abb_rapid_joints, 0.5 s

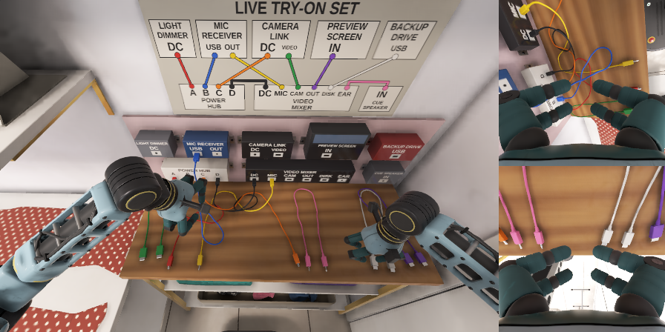R joints -10 57 -10 124 52 -93 124, 335 -315 76, -1 0 -100, -1 -100 0, 24, tips 19 -20 109, 19 21 109, -19 20 109, -19 -21 109. L joints 22 43 -34 135 44 -95 36, 411 137 193, 35 -21 -91, -87 30 -40, 25, tips 19 20 109, 19 -21 109, -19 -20 109, -19 20 109. Torso joints 832. Base. Head 0 49. Camera 131 -1 670, 66 0 -75, 0 -100 0
T_ROB_R: MoveAbsJ [-10.1,57.2,-10.4,124.1,51.9,-92.5,124.2], vmax, fine, tool0;
T_ROB_R: g_MoveTo 24.4;
T_ROB_R: Set_thumb [18.6,-20.0,109.0];
T_ROB_R: Set_index [18.6,20.5,109.1];
T_ROB_R: Set_middle [-18.6,19.9,108.9];
T_ROB_R: Set_ring [-18.6,-20.5,109.0];
T_ROB_L: MoveAbsJ [22.1,43.4,-34.1,135.0,44.1,-95.0,36.3], vmax, fine, tool0;
T_ROB_L: g_MoveTo 24.7;
T_ROB_L: Set_thumb [18.6,20.4,108.8];
T_ROB_L: Set_index [18.6,-20.5,109.0];
T_ROB_L: Set_middle [-18.6,-20.4,109.0];
T_ROB_L: Set_ring [-18.6,19.7,108.8];
Set_torso [832.4];
Set_base [0.0,0.0,0.0];
Set_head [0.1,48.6];

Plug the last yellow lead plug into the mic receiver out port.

T_ROB_R: g_MoveTo 24.7;
T_ROB_R: Set_thumb [18.6,-19.9,108.9];
T_ROB_R: Set_index [18.6,20.6,109.2];
T_ROB_R: Set_middle [-18.6,19.7,108.8];
T_ROB_R: Set_ring [-18.6,-20.7,109.1];
T_ROB_L: MoveAbsJ [10.5,36.0,-31.0,133.9,33.6,-97.4,70.0], vmax, fine, tool0;
T_ROB_L: g_MoveTo 24.8;
T_ROB_L: Set_thumb [18.6,21.1,109.0];
T_ROB_L: Set_index [18.6,-21.3,109.0];
T_ROB_L: Set_middle [-18.6,-20.3,109.0];
T_ROB_L: Set_ring [-18.6,19.6,108.9];
